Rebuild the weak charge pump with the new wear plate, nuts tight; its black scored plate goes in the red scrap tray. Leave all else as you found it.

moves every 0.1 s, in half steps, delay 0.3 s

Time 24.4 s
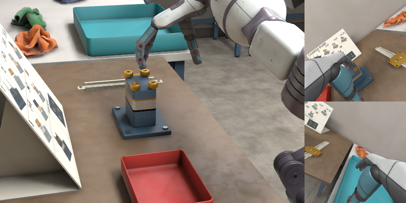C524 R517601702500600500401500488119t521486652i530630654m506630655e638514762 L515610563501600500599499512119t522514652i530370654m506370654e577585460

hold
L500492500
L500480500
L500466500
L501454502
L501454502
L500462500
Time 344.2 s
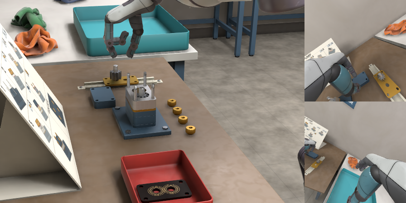C524 R517538702500600500401500488119t521486652i530630654m506630655e634481777 L482616597496600500598504518011t521465653i523419655m509446592e565545497

L487516545500502500500
L491508527500502500500
L495504514
L498502507501502502500
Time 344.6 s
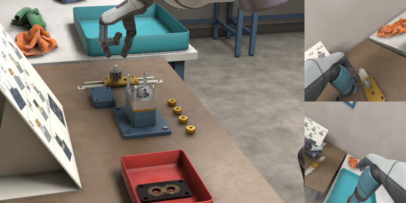C524 R517539702500600500401500488119t521486652i530630654m506630655e634481778 L477621613497600499599503517011t521465653i523419655m509446592e557549515

hold
hold
hold
L500510500
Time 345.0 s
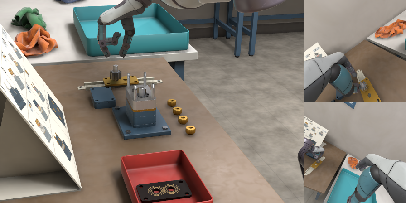C524 R517538702500600500401500488119t521486652i530630654m506630655e634481778 L476622615497600500599503516011t521465653i523419655m509446592e556550517

L500520500500498500500
L498532501
L498538501500498500500t500498500i500503500
L501538502t500495500i501507500e501514507
L500530500
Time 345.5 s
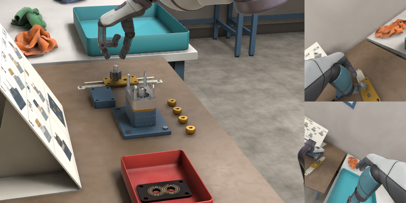C524 R517539702500600500401500488119t521486652i530630654m506630655e634481778 L476625615497600500599503517011t521465653i523419655m509446592e557552517

L500518500t500495500i501507500
L500512500t500496500i501507500
Lt500495500i501507500
Lt501497499i501504498
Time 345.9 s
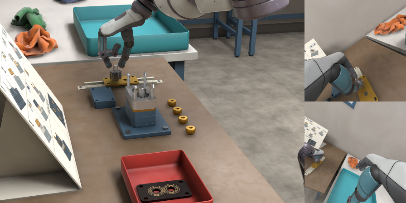C524 R517539702500600500401500488119t521486652i530630654m506630655e634482778 L476632615497600500598503517004t521460653i524426655m509446592e557555519

Lt501492497i501508496m500500497
Lt502487496i502512495m500501496
Li502513496m500500496
Lm500500496
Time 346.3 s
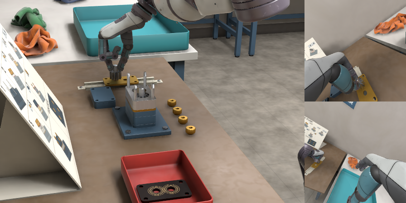C524 R517538702500600500401500488119t521486652i530630654m506630655e634482778 L476633616497600500598503517001t521459654i524429656m509446592e557555519

Lm500500496
Lm500500496
Lm500500496
L500494500
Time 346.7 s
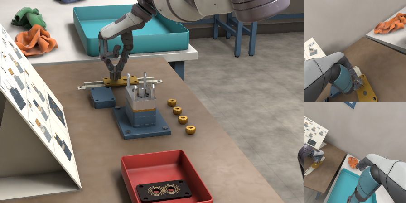C524 R517538702500600500401500488119t521486652i530630654m506630655e634482778 L476633616497600500598503517000t521458653i524430655m509446587e557555519

L500490500m500500496
L500482500
L500476500
L500464500t502487496m500498498
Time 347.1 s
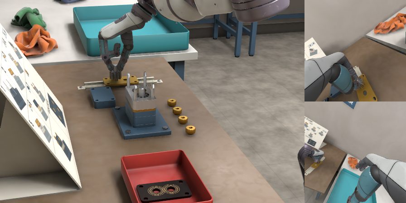C524 R517539702500600500401500488119t521486652i530630654m506630655e634482778 L476632616497600500598503517000t521458653i524430655m509446582e557555519

L500454500e495474494
L500444497e493466491
L503436490e495464484
L511442469e505470464
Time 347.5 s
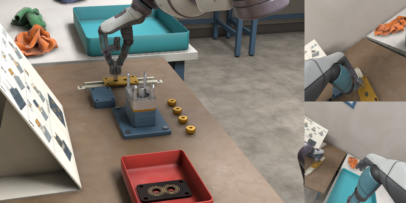C524 R517538702500600500401500488119t521486652i530630654m506630655e634481778 L476627616497600500598503517000t521458653i524430655m509444579e557552518

L517444444500498500500e517470444
L526454422e528472428
L528458412499498498500e534474420
L529462407500498497500e540476418
